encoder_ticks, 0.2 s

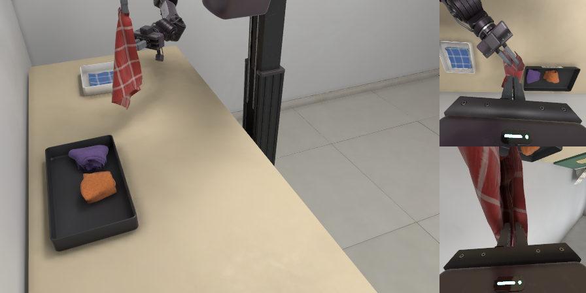R joints 30 35 -86 117 40 -19 27, 455 88 306, 77 64 0, -64 77 0, 11. L joints 136 24 -114 105 -75 36 163, 455 85 438, 5 0 -100, 7 100 0, 2. Torso joints 847. Base. Camera 632 1336 803, -30 -75 -60, -93 37 0
2387,2441,1074,3384,2503,1836,2357,11,3601,2321,746,3239,1194,2463,3901,2,847,0,0,2048

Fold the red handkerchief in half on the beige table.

2384,2436,1060,3356,2514,1860,2364,11,3601,2321,746,3239,1194,2463,3901,3,847,0,0,2048
